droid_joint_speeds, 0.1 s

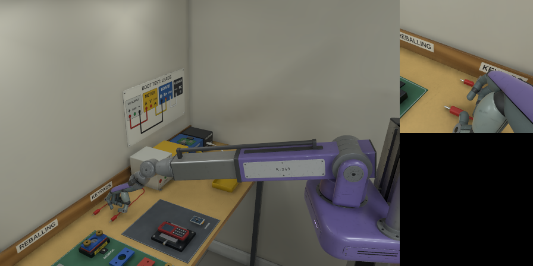R joints 9 79 216 19 -38 10, 865 -58 29, 15 39 -91, 93 -36 0, 9, tips 18 28 104, 18 67 105, 6 36 86, -9 32 78, -18 32 71. Torso joints 689. Base. Camera 442 953 845, 8 -91 -41, -100 -9 0

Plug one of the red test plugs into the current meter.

[-0.05, -0.11, 0.026, 0.00, 0.12, 0.01, 0.91, 0.000, 0.000, 0.000, 0.000, 0.000, 0.000, 0.000, 0.000, 0.000, 0.000, 0.000, 0.000, 0.000, 0.000, 0.000, 0.000, 0.000, 0.000, 0.00]
